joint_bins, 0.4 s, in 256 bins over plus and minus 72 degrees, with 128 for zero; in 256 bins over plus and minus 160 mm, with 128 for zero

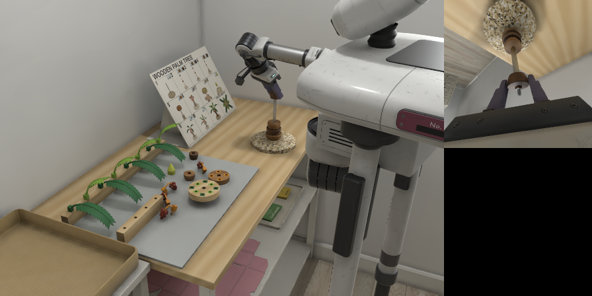R joints 76 108 -88 84 -103 107 -69, 680 -413 201, -16 -52 -84, 95 -30 0, 42. Torso joints 560. Base. Camera -159 865 774, 57 -68 -46, -76 -64 -1

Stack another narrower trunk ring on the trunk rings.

128 122 118 134 124 119 136 75 129 128 128 128
